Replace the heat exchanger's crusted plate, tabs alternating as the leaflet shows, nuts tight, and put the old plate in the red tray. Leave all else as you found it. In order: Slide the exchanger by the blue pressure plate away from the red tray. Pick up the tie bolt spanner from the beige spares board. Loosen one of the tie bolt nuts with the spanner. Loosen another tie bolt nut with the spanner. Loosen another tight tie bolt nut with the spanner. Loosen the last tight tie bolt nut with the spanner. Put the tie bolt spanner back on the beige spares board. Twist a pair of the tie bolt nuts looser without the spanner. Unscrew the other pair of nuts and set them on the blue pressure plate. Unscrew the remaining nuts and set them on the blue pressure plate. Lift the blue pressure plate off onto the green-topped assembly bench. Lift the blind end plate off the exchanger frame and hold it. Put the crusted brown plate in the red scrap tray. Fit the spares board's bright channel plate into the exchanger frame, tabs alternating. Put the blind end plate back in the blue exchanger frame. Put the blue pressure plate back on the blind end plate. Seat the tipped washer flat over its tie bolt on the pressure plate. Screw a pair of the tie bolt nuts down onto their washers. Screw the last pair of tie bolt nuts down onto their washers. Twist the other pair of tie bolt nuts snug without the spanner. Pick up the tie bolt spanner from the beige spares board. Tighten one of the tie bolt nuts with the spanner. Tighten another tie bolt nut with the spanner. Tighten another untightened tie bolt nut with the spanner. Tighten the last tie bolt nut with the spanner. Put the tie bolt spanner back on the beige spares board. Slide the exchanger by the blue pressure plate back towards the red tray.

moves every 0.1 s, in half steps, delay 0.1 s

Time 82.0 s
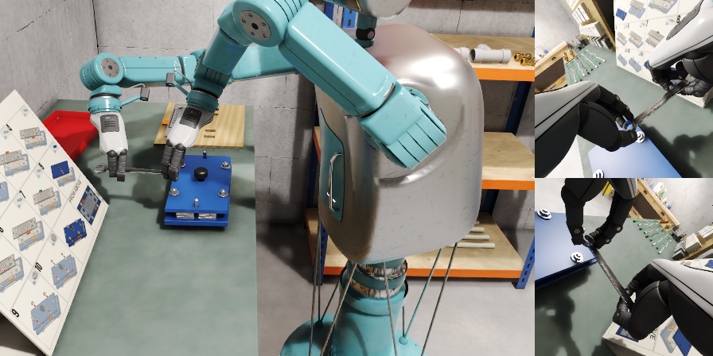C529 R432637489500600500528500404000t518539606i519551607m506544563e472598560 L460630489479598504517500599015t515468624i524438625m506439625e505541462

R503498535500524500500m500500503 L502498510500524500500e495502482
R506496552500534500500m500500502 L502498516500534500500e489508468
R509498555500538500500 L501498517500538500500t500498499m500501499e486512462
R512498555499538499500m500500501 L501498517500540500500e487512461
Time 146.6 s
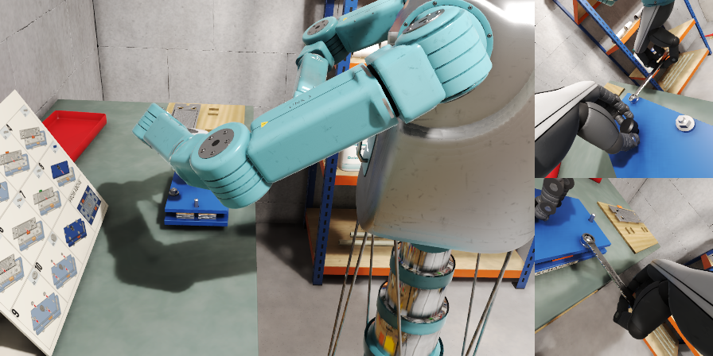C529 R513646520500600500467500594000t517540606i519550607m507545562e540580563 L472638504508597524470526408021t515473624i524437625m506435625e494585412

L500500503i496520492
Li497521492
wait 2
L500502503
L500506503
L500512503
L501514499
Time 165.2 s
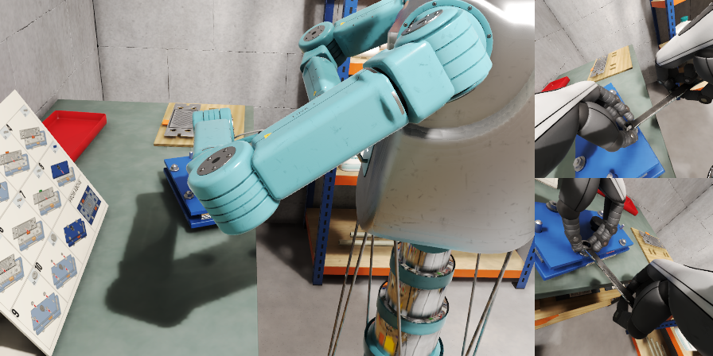C529 R517642506500600500435500576000t518540606i519550607m507545563e538582557 L491638496528595514533504406015t515469624i524439625m506439626e496583395

R499498501 L500500500506500500500
R497494500 L499502499510500498500
R497494500 L497504497508502494500
L497504500505500494500
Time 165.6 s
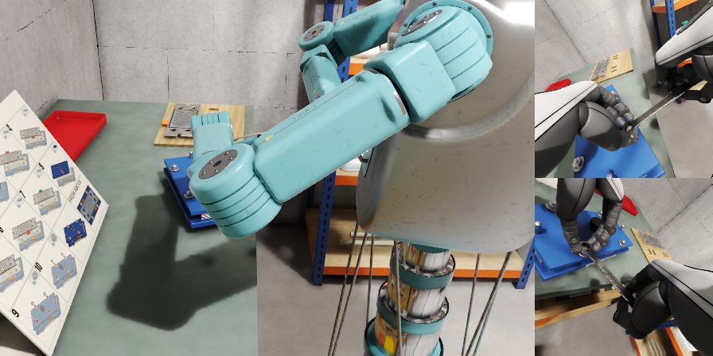C529 R517641506500600500435500576000t518540606i519550607m507545563e538581557 L491638496529594518533508406015t515469624i524439626m506439626e497584394

R500500506500496500500 L500504503503496497500
R502500510500494500500 L506502503501494499500
R504502501500502500500 L504500501499502501500
R507504490500510500500 L503500500497510503500e492488506
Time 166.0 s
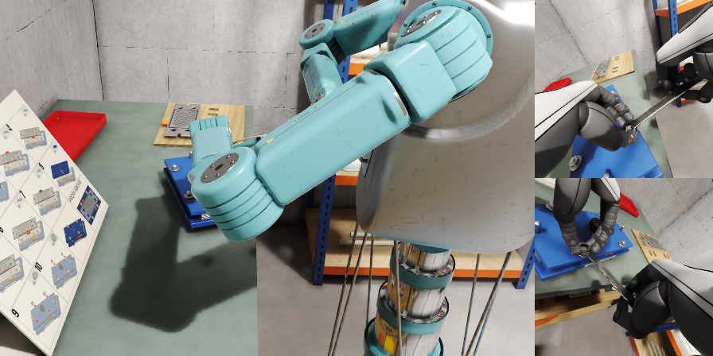C529 R517641507500600500434500575000t518540606i519550607m507545563e538581559 L491638496530593519535508407015t515469624i524439626m506438626e497585394

R503512494500504500500 L503502500495504509500
R499518507500494500500 L504502501493494516500
R500520506500496500500 L504504501493494516500
R504516496500504500500 L503502500495502514500
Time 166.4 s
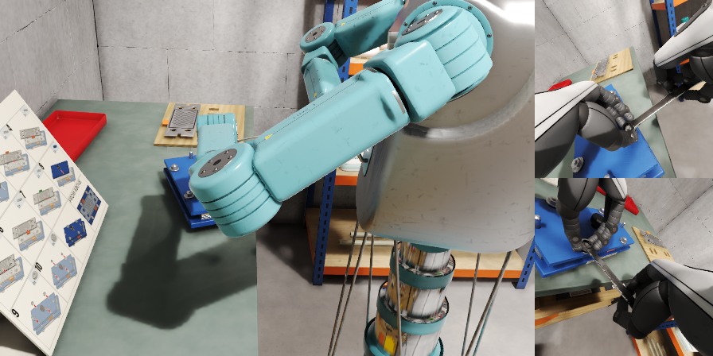C529 R517644507500600500435500576000t518540606i519550607m507545563e539582558 L491639496522596516534507406015t515469624i524439626m506438626e497584395

R501512493500504500500 L501502499496504510500
R499508499500500500500 L500502500499500507500
Lm500502499
R500502503500498500500 L500500500499498501500
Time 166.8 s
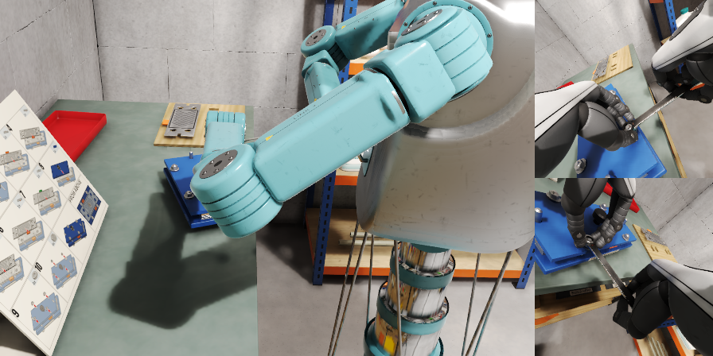C529 R518646506500600500436500576000t518540606i519550607m507545563e539584557 L491639496517598514533508406015t515469624i524439626m506438626e497585395

R499500501
Re493494499
hold
L499500499
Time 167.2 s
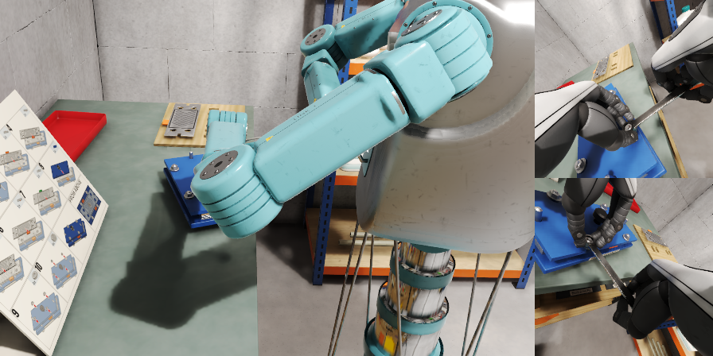C529 R517646506500600500435500576000t518540606i519550607m507545563e539583557 L491639496517598513533507406015t515469624i524439626m506438626e497585395

hold
Lt500499500i500500499m500501500
Lt499500500i499500500m499500500
Lt500501500i500499500m500499500
Lt500502500i500498501m500498500
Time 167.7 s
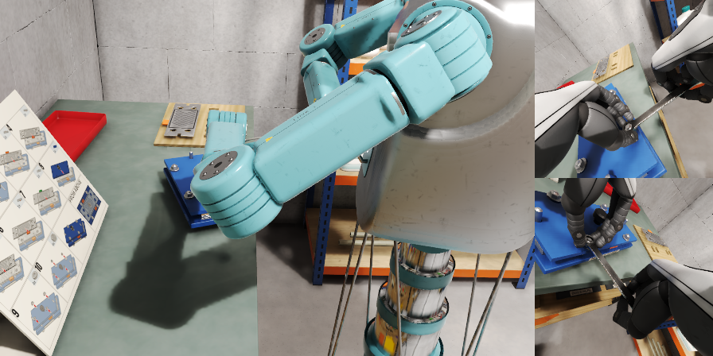C529 R517646506500600500435500576000t518540606i519550607m507545563e539583557 L491639496517598513533507406017t515470625i523438626m506437626e497585395

Lt500503500i500497500m500497500
Lt500504500i500497500m500497500
Lt500508500i500491500m500492500
Lt500509500i500489500m500490499
Lt500508500i500491500
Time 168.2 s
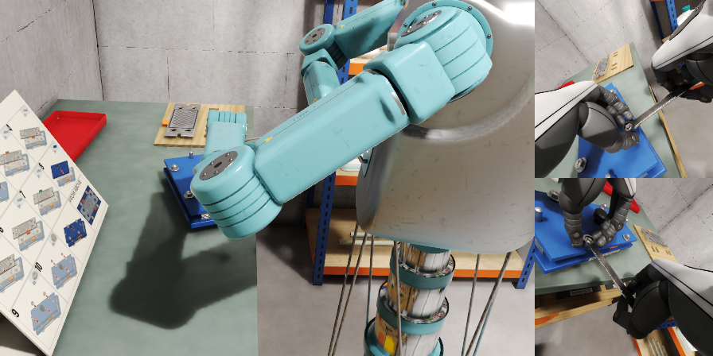C529 R517646506500600500435500576000t518540606i519550607m507545563e539583557 L491639496517598513533507406028t515475625i524432626m506432626e497585395

Lt500506500
Lt500505500
hold
Lt501503500
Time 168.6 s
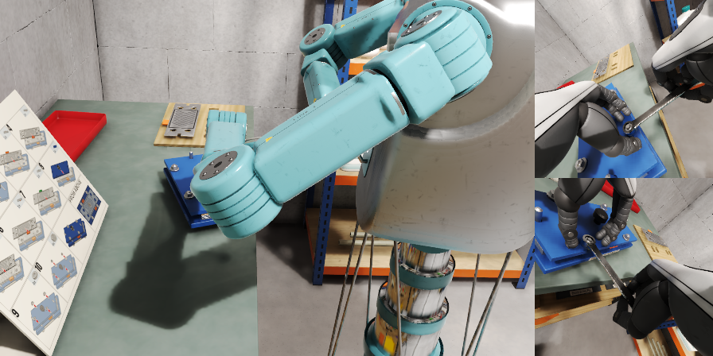C529 R517646506500600500435500576000t518540606i519550607m507545563e539583557 L491639496517598513533507406041t515482624i524425626m506425625e497585395

L500498500
L500492500t501501500
L500480500t500499500
L483464509504510507500t500498500
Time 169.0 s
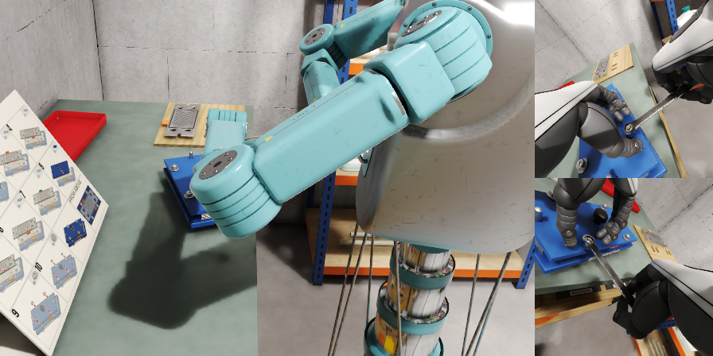C529 R517646506500600500435500576000t518540606i519550607m507545563e539583557 L491638496517598513533507406043t516483624i524425626m506425625e496584395

L453450527512530519500t500497500
L429458538518542528500
L423482541521544528500
L433506533519538523500
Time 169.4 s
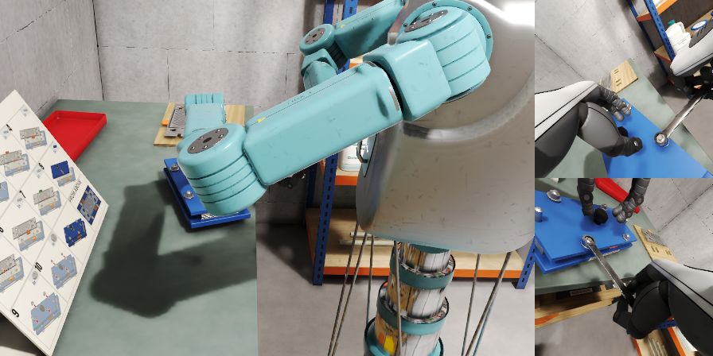C529 R517646506500600500435500576000t518540606i519550607m507545563e539583557 L479630503505598521507521402041t516481624i524425626m506425625e491577400

L461522518513522515500
L487534507
L500536500
L501528499
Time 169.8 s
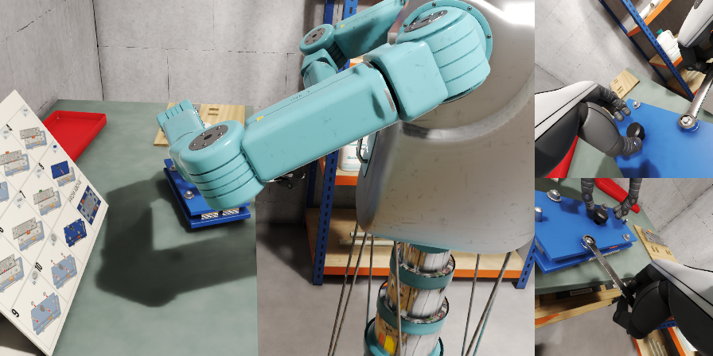C529 R517646506500600500435500576000t518540606i519550607m507545563e539583557 L474636506502596526496526404041t516481624i524425626m506425625e492581404

L501516499
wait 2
Li500502500m500501500
Lt499495500i500506500m500505500
hold
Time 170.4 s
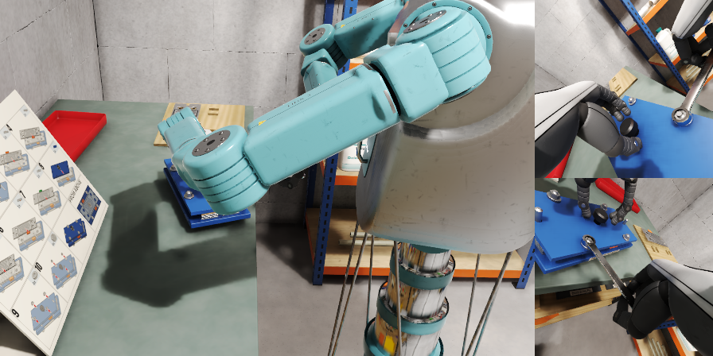C529 R517646506500600500435500576000t518540606i519550607m507545563e539583557 L474638505501596526496526404040t516481624i524426626m506425625e493582404

Li500506500m500505500
Lt500496500i500506500m500505500
Lt500496500i500506500m500505500
Lt500499500i500506500m501505500
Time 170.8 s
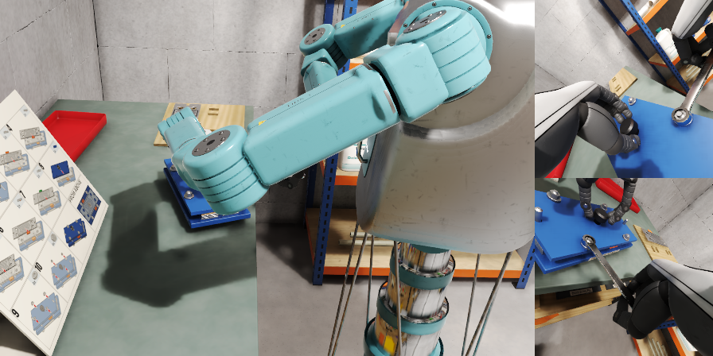C529 R517646506500600500435500576000t518540606i519550607m507545563e539583557 L474638505501597526496526404028t515476625i524434626m506432625e493582404

Lt500501500i500501500m501502500
Lt501488497i499507498m500504498
Lt503472491i498513495m499511495
Lt505460483i497520492m499517492
Lt505461483i497520492m499518492
L499500501t504461483i497521492m499519492
L499500501
hold
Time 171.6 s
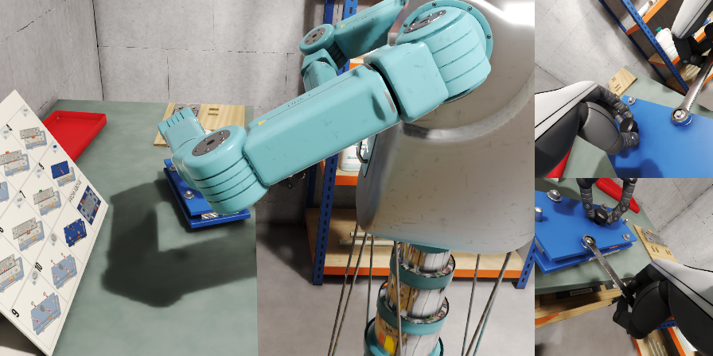C529 R517646506500600500435500576000t518540606i519550607m507545563e539583557 L474638505501597526496526403021t516473624i525437625m506435625e493582404

hold
R507502490500498500500
R512506478 L500502500500502500500
R512506464500504500500 L499502501500514500500
R506502456500514500500e491518448 L499502501500526500500
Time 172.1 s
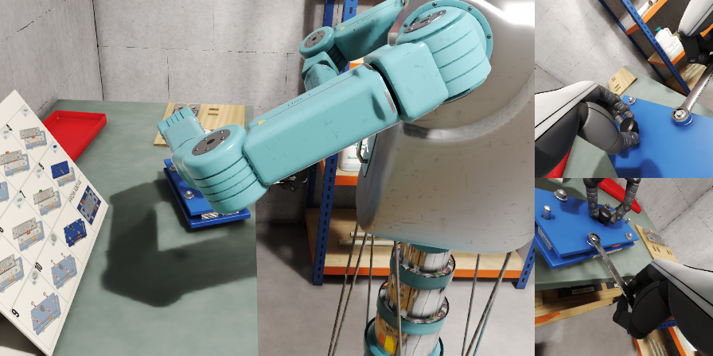C529 R519647502500600500435500576000t518540606i519551607m507545563e538585553 L474638505502597525493525404021t516473624i525437625m505435625e493582405

R497500448500522500500i502492495e477502434 L499502501501532501500
R492500441500528500500i502491495e466486422 L499502501503534500500
R487500444500532500500e468482423 L499502501503534500500
R487500447500530500500e477486429 L499502504501532499500
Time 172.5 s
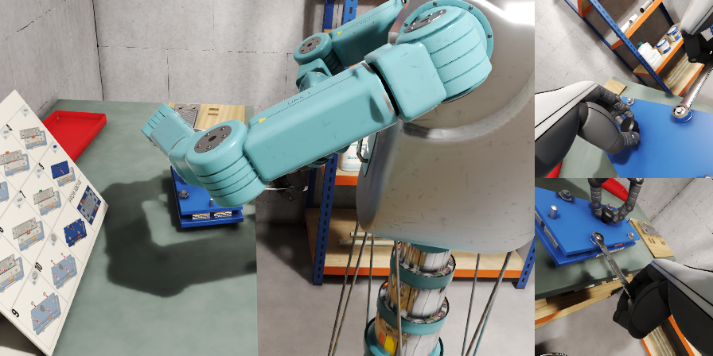C529 R518647493500600500451500587000t518541606i519551607m507546563e533584540 L473638505508597524471525408021t517473624i525437625m505436625e493583411

R490498464499518501500e487492452 L500502506501520499500
Rt500505498i501493497m500500499
Rt500501499i501496499
R501500496500500500500i501497499m500499502
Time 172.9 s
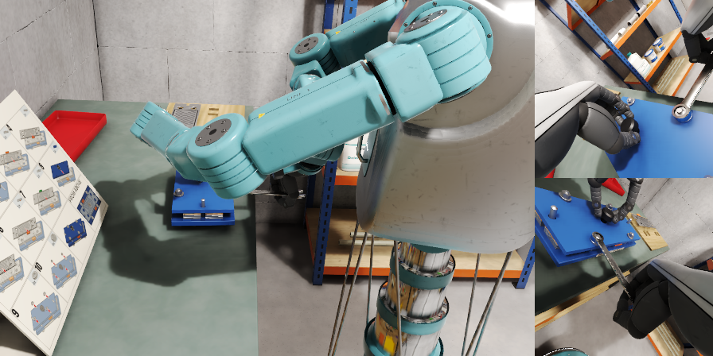C529 R516647488500600500459500591000t518540606i519551608m507546562e532583535 L473638505510597523463525410021t517473624i525437625m505437625e493582415

Rt500500499m500499503
Rm500499504
R503500503500494500500t500501499m500499503 L503506503
R510500512500486500500m500499503e503504520 L504512501
R515500522500482500500t501504498i501493496e507504531 L506520497
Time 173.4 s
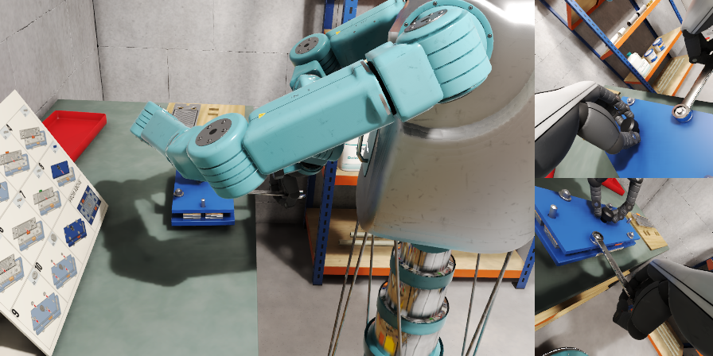C529 R517647489500600500457500590000t517540606i520552608m507544566e532583536 L473638505510597523463525410021t517473624i525437625m505437625e493582414

R519500526500480500500t500502499i500496498m499500500 L505528494t501461482m500516492
R512500525500482500500i499499499 L507536490500502500500
R505502521500486500500t501504498i500498498m499500500 L508542488t503461482
R500500514500492500500t501507497i501495497m500500499 L508542488
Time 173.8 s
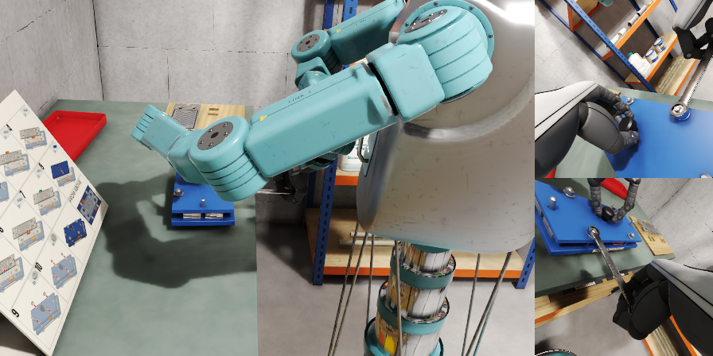C529 R520647494500600500445500584000t517539606i519551608m506544567e533582543 L473639504509596525463527411020t517471623i526436626m505435624e494583414

R497500509m500501498 L508542488
hold
Rm500501498 Lt503466484
R499500501t501507496i500494496m500500498
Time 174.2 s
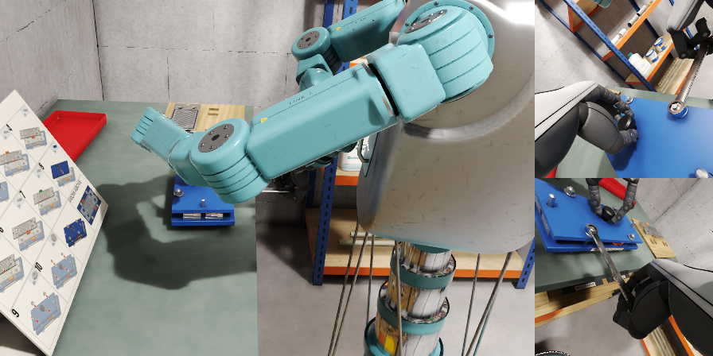C529 R520647495500600500443500582000t518540606i521550607m506545564e533582544 L473639504509596526463527411019t517468622i526434626m505433625e494584414

R497500503500498500500
R493500513500490500500
R488500524500482500500
R483500530500478500500
R480498530500476500500i500492495
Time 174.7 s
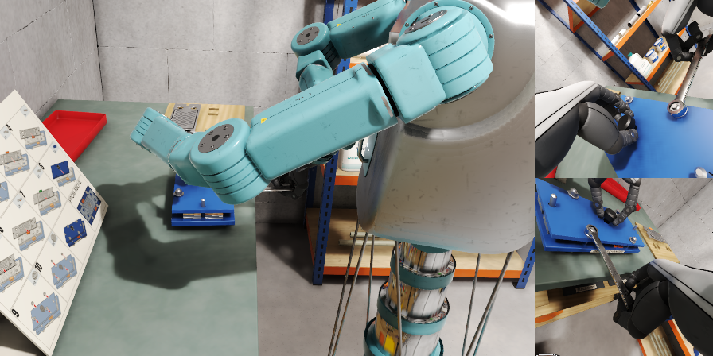C529 R519647498500600499435500576000t518539606i521549607m506545563e532579548 L473639504509596526463527411019t517468622i526434626m505433625e494584413

R477498533500476500500i500493496
R473498538500476500500e497462538
R473500538501474499500
R471500536500474500500
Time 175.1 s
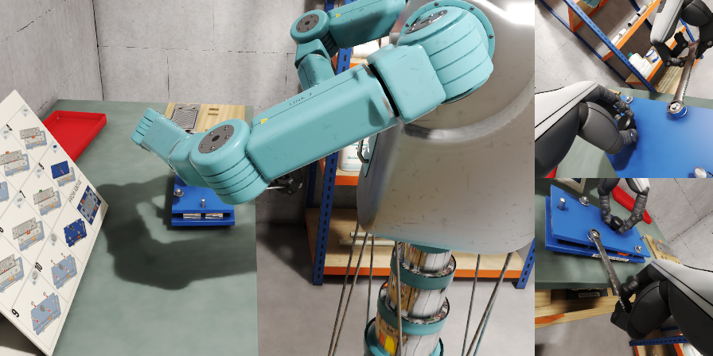C529 R515647503500600500422500563000t519537607i520548607m506545563e532573554 L473639504509596526463527411019t517468622i526434626m505433625e494584414

R478498526500482500500t499506498i501498499m500501498
R486498517t498504498i500499499m501500500
Ri500500499m500500503
Rt499505498m500499504
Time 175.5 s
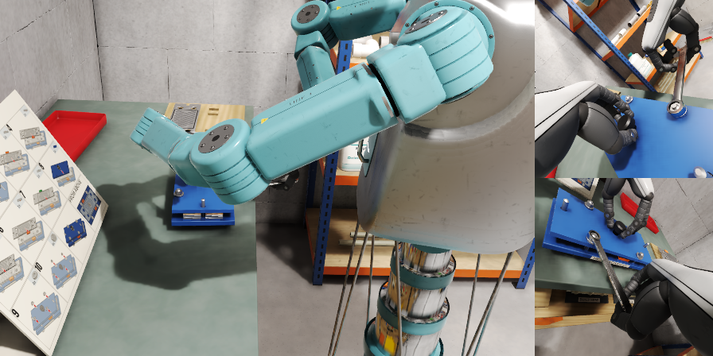C529 R513647505500600501418499557000t519536607i520548607m507545563e532570557 L473639504509596526463527411019t517468622i526434626m505433625e494584414

Rt499505498m500499504
R489500514499492499500 L510538493
R482500525499480499500t499507498i501498499m500500502
R477500533497470500500t499510496i501495497m500500501 L510536493
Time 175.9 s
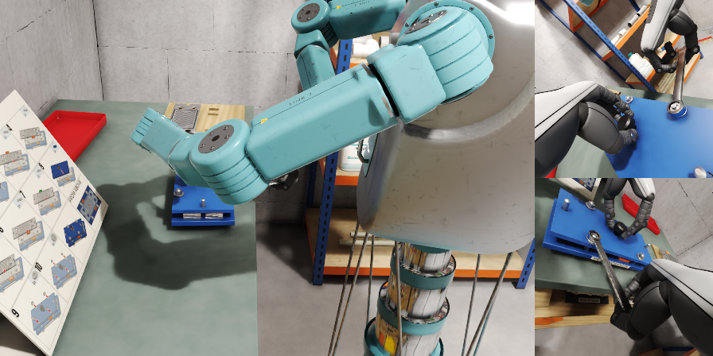C529 R512647507500600501414500551000t519536607i520549607m507544567e533569560 L473639504509596526463527411019t517468622i526434626m505433625e494584413

R473500535499466501500m500501498e510458545
R471498533500464500500t499505498i500499499m500500497e514462543 L510534493
R471498528499464499500i500499499m500500499e524474547 L510534495
R473500526499464499500t499503499m500500501e533486550 L510532495
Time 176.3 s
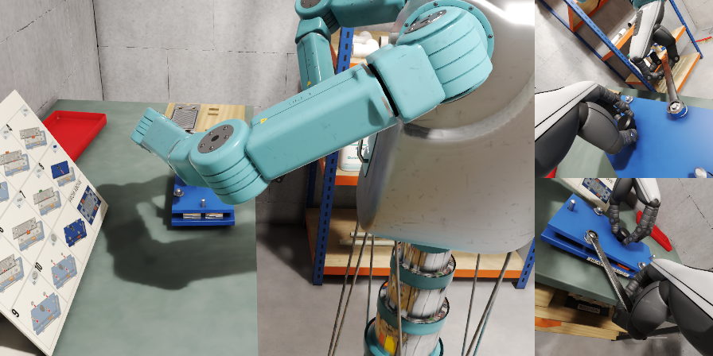C529 R507647513500600500404499529000t518539607i520550607m506544565e536562569 L473639504509596525463527411019t517468622i526434626m505433625e494584413

R471500525499464499500m500500502e534490548 L510530495
R468498522500464500500m500500502e533492544 L508528497
R467496518500466500500t500502498e529494536 L508524497
R468498517500466500500e523490528 L508522497
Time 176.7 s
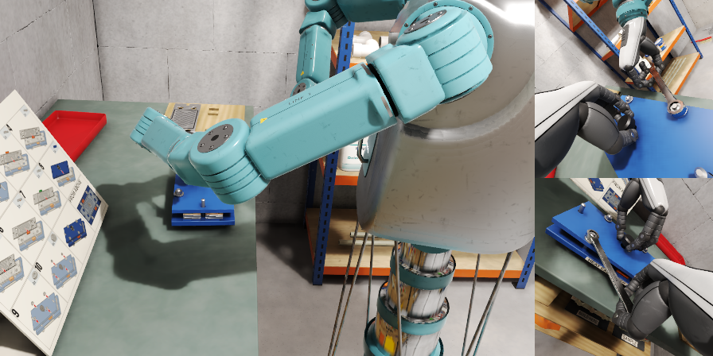C529 R501647517500600501400500504000t518538607i520550607m507544567e542561577 L473639504509596525463527411019t517468622i526434626m505433625e494584413

R471498514497466500500i500499499m500500501e513480518 L508520500
R476498511499474501500e505480510 L508518500
R486500506500486500500e502490504
Re500500500
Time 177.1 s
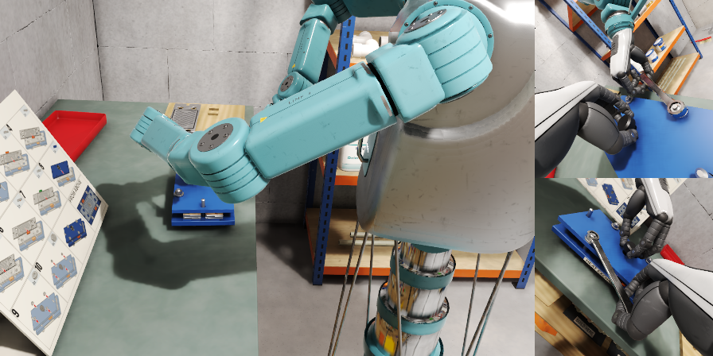C529 R497647519499600500401499486000t518538606i519550607m507544568e544558580 L473639504509596525463527411019t517469622i526435626m505433625e494583414

hold
hold
L506504503t502474489i496517494m500515494
R500500500499502499500 L506492505t500491498i498506499m500505499
R504500496499508499500 L504490507t500500499i500499500m500499500
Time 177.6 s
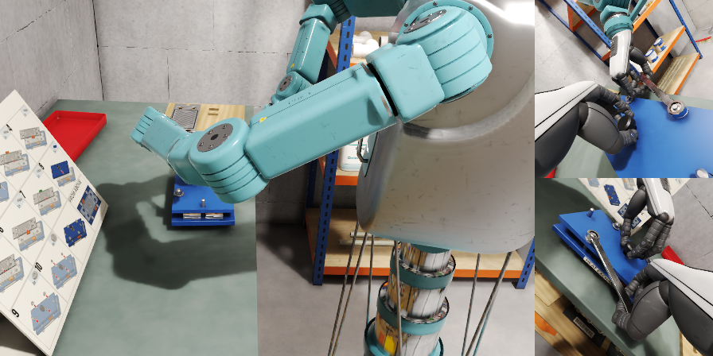C529 R497647519500600500401500486000t518538606i519550607m507544568e544558580 L473639504510597524463526411020t517469623i526435626m505434625e493583414

R508500491500516500500 L504488507t500500499i500498500
R510500490500520500500 L504482504t500499499i500497500m500497500e493486496
R510502490500520500500i500501500 L504472501500496500500t500499499i500497500m500497500
R510504490500520500500 L508462494494478497500t500502500i500493500m500494500
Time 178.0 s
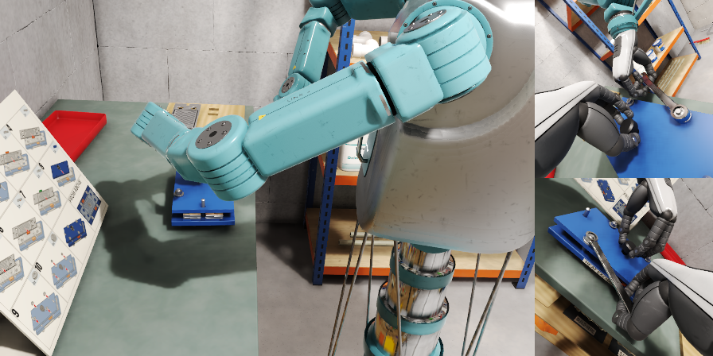C529 R498647518500600500400500497000t518538606i519550607m507544568e543561578 L474636504510597524463526411027t517474623i526433626m505432625e492581413

R510502490500520500500 L515456487490456496500t499505500i499493499m501494500
R507502493i500499500 L522468480489444495500t498506501i499495499m501497500
R503500497500504500500t500502499 L528486477488440492500e500480442
R500500500 L529498478490438488500t499502501i499500500m501501500e520520453
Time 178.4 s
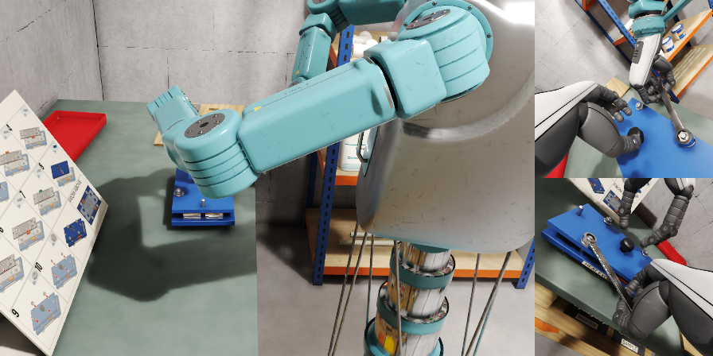C529 R500647516500600500400500508000t518539606i519551607m507544568e542563576 L477629501505598519492520402038t516479623i525426625m506426625e490575400

L529502478491434486500e531546464
L526506475491428486500
Rt500503499 L523508472491424486500
Ri500498499 L522510474494422486500
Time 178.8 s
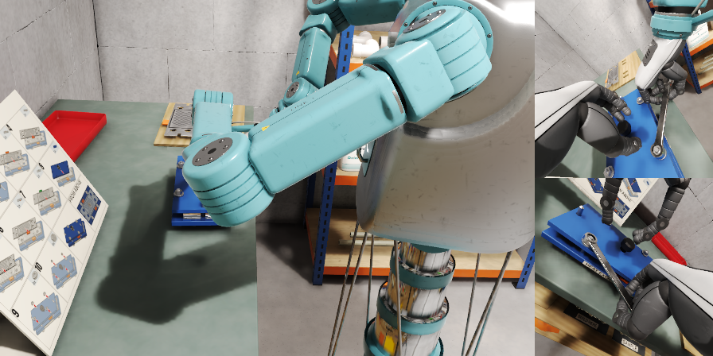C529 R500647516500600500400500508000t518539606i519551607m507544568e542563576 L483630496506599515540511409038t515480624i524426625m506427625e497584394

L522512477497424486500
Rt500502499 L519518480498430484500
L514522483500438486500
L510520490500454489500
